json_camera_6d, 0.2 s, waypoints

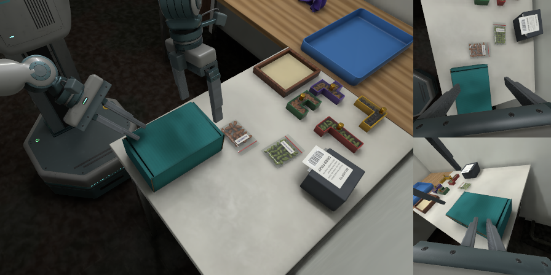R -183 -19 772, 72 46 52, -47 87 -12, 24. L -17 -84 745, 13 72 68, 62 47 -62, 128. Base. Camera 747, 6 -57 -82
{"right": {"position": [-0.183, -0.019, 0.772], "rotation": [0.513, 0.157, -0.844, -0.470, 0.874, -0.123], "gripper": 0.024}, "left": {"position": [-0.017, -0.084, 0.745], "rotation": [0.770, -0.509, 0.385, 0.624, 0.473, -0.623], "gripper": 0.128}, "base": [0.000, 0.000, 0.000]}

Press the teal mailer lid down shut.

{"right": {"position": [-0.183, -0.011, 0.783], "rotation": [0.514, 0.159, -0.843, -0.471, 0.874, -0.123], "gripper": 0.024}, "left": {"position": [0.063, -0.074, 0.752], "rotation": [0.744, -0.541, 0.392, 0.601, 0.285, -0.747], "gripper": 0.128}, "base": [0.000, 0.000, 0.000]}
